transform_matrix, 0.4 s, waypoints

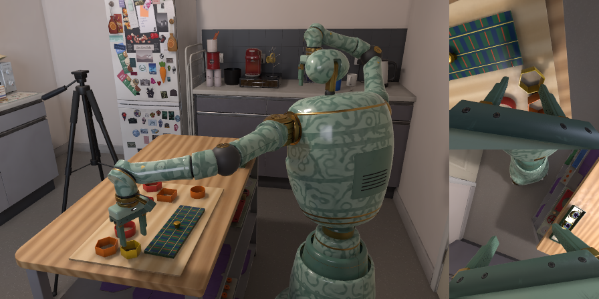R 387 -140 394, 0 0 -100, 0 100 0, 110. L 66 793 60, 1 -1 -100, -35 94 -2, 63. Base. Camera -877 953 695, 83 -42 -36, -46 -89 -2
right matrix: -1.000 0.000 -0.003 0.387 0.000 1.000 0.003 -0.140 0.003 0.003 -1.000 0.394; gripper: 0.110
left matrix: -0.935 -0.354 0.008 0.066 -0.354 0.935 -0.014 0.793 -0.003 -0.016 -1.000 0.060; gripper: 0.063
base: 0.000 0.000 0.000

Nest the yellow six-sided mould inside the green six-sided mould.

right matrix: -1.000 0.000 -0.004 0.387 0.000 1.000 0.002 -0.140 0.004 0.002 -1.000 0.394
left matrix: -0.932 -0.362 0.003 0.056 -0.362 0.932 0.003 0.809 -0.004 0.002 -1.000 0.057
